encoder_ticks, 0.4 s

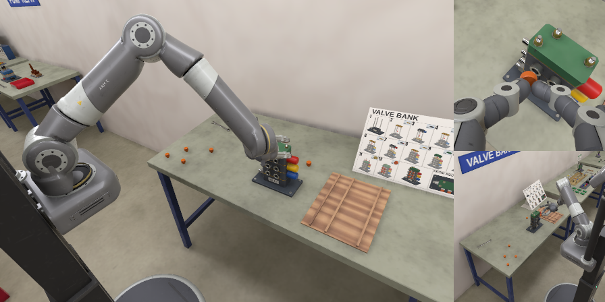R joints 18 52 -31 100 66 79 -78, 635 -258 238, 59 42 -69, 65 -76 9, 0, tips 0 -11 176, 30 97 176, 0 12 178, -30 95 176. Torso joints 938. Base. Camera -18 -775 860, 55 60 -59, 67 -73 -12
2257,2636,1692,3188,2801,2946,1160,0,0,-11,176,30,97,176,0,12,178,-30,95,176,938,0,0,2048

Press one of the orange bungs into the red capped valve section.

2429,2730,1857,3272,3019,3086,671,0,0,15,161,30,97,176,0,-28,152,-30,95,176,938,0,0,2048
